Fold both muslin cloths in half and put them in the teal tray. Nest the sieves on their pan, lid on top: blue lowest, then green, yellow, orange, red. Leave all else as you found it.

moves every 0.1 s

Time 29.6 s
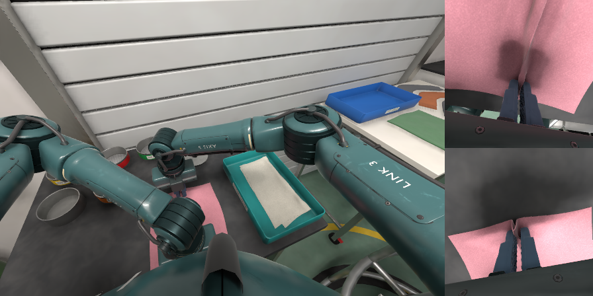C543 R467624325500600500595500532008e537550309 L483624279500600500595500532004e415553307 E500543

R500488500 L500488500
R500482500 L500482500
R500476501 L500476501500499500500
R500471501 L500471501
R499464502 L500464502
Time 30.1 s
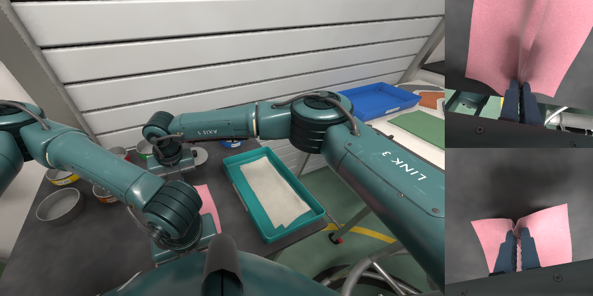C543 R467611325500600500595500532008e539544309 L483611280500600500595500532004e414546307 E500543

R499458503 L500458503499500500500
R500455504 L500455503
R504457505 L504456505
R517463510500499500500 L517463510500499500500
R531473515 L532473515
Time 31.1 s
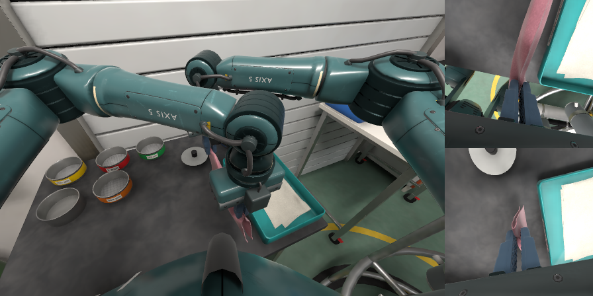C543 R493587337500600500593500536008e562531310 L510587292500600500593500537004e437530311 E500543

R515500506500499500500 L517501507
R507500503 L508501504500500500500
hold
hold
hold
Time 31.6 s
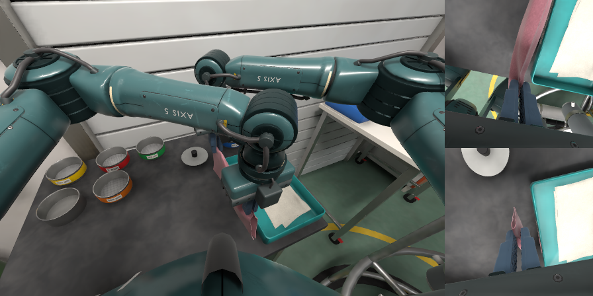C543 R496587338500600500593500537008e565531310 L513587293500600500593500537004e441530311 E500543

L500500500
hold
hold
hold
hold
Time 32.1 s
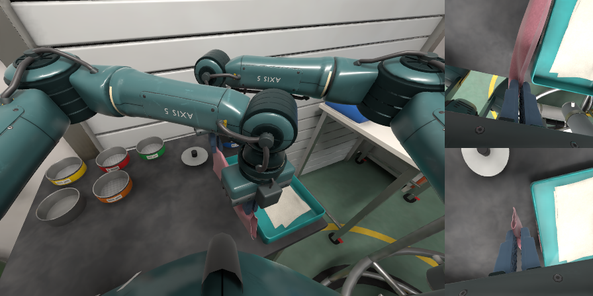C543 R496587338500600500593500537008e565531310 L513587293500600500593500537004e441530311 E500543

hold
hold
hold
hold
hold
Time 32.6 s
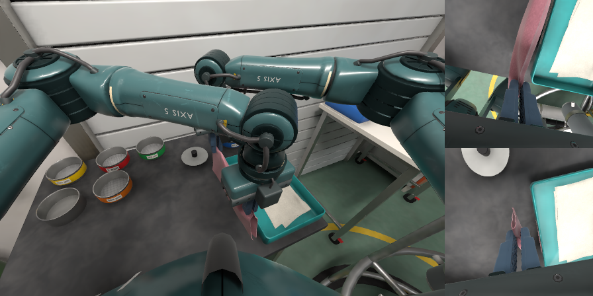C543 R496587338500600500593500537008e565531310 L513587293500600500593500537004e441530311 E500543

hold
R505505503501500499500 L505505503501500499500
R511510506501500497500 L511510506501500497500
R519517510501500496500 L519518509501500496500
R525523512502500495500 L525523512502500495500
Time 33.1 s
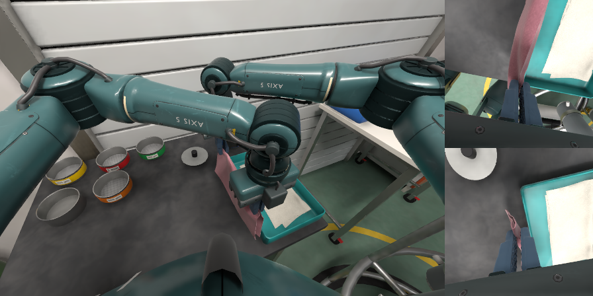C543 R502592341504600501593495537008e567532310 L520593296504600501593496537004e443533312 E500543

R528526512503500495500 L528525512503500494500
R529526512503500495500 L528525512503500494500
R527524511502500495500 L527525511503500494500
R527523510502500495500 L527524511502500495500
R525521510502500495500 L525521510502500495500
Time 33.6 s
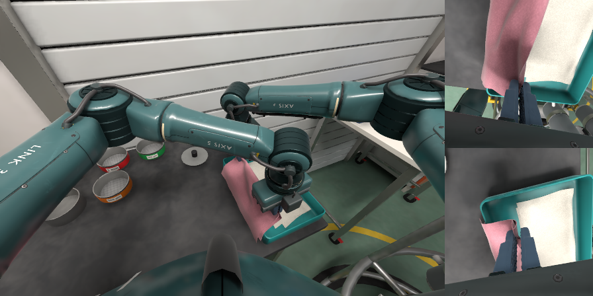C543 R517606347514599506592485536008e573537309 L534606302513599505592486537004e453542311 E500543

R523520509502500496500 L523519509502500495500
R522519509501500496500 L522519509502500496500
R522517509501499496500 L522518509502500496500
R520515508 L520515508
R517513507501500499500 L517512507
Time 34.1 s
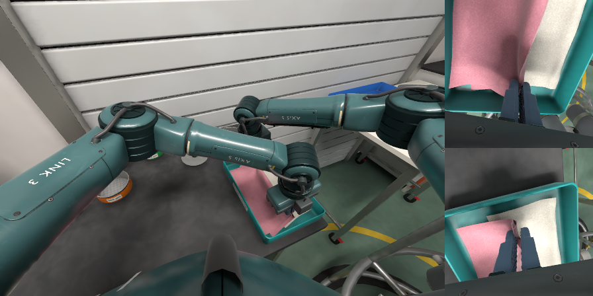C543 R528615352519598507591479536008e577542308 L546615307519598508591479536004e461548310 E500543

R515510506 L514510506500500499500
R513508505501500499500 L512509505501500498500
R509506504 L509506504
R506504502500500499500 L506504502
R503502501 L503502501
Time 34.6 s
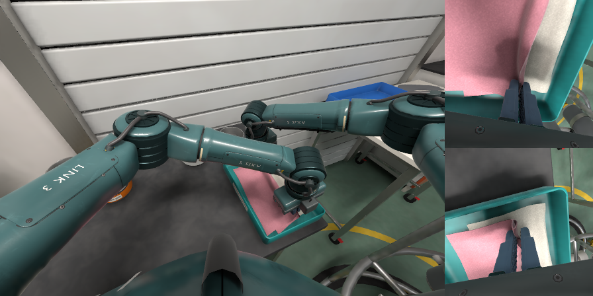C543 R533619354521597508591478536008e580543307 L551619309521597509590477536004e466551308 E500543

hold
hold
hold
R500500500500500500520 L500500500500500500524
hold
hold
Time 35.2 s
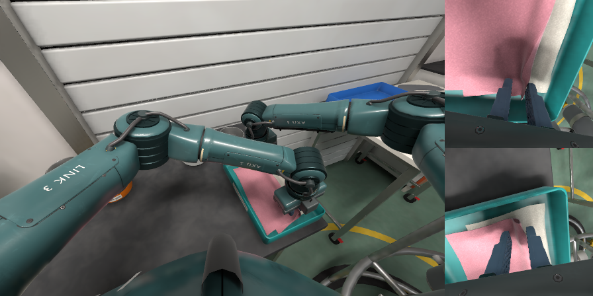C543 R533619354521597508590477536027e580543307 L551619309521597509590477536025e466552308 E500543

hold
hold
hold
R499496500 L499496500
R498490499 L498489499
R495478498 L495478498
